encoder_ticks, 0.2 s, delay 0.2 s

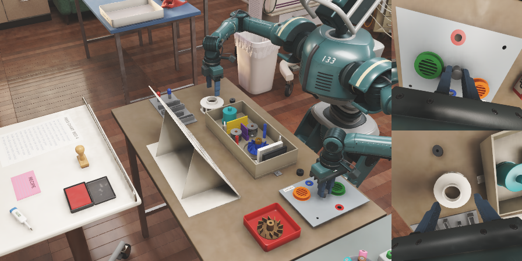R joints 76 79 -74 122 -91 93 45, 359 -343 110, 0 0 -100, 4 100 0, 69. L joints 71 85 -86 137 -103 81 -36, 288 312 40, 0 0 -100, 100 1 0, 21. Torso joints 389. Base. Camera 1047 1027 1008, -32 -74 -59, -90 43 -4
2910,2951,1210,3439,1015,3111,2557,69,2854,3016,1066,3608,881,2967,1635,21,389,0,0,2048

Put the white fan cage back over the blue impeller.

2896,2967,1204,3428,1002,3095,2530,69,2855,3014,1066,3608,882,2970,1635,0,389,0,0,2048
